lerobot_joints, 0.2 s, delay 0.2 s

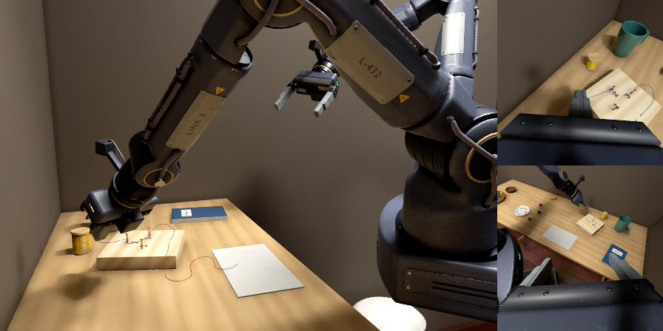R joints 5 1 0 114 36 55 74, 410 -138 1102, 28 72 -64, 96 -26 13, 110. L joints 36 43 21 96 23 -2 110, 627 323 883, 72 -15 -68, -21 -98 0, 0. Torso joints 513. Camera 95 804 1119, 43 -89 -17, -90 -43 0
{"right_j1.pos": 5.3, "right_j2.pos": 1.0, "right_j3.pos": -0.4, "right_j4.pos": 114.5, "right_j5.pos": 35.6, "right_j6.pos": 55.0, "right_j7.pos": 74.2, "right_grip.pos": 100, "left_j1.pos": 35.8, "left_j2.pos": 42.7, "left_j3.pos": 21.0, "left_j4.pos": 96.1, "left_j5.pos": 23.2, "left_j6.pos": -1.7, "left_j7.pos": 110.3, "left_grip.pos": 0, "t1.pos": 512.8}

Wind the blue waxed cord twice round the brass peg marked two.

{"right_j1.pos": 5.3, "right_j2.pos": 1.0, "right_j3.pos": -0.4, "right_j4.pos": 114.5, "right_j5.pos": 35.6, "right_j6.pos": 55.0, "right_j7.pos": 74.2, "right_grip.pos": 100, "left_j1.pos": 41.3, "left_j2.pos": 40.0, "left_j3.pos": 23.6, "left_j4.pos": 97.3, "left_j5.pos": 23.4, "left_j6.pos": -1.6, "left_j7.pos": 109.9, "left_grip.pos": 0, "t1.pos": 512.8}
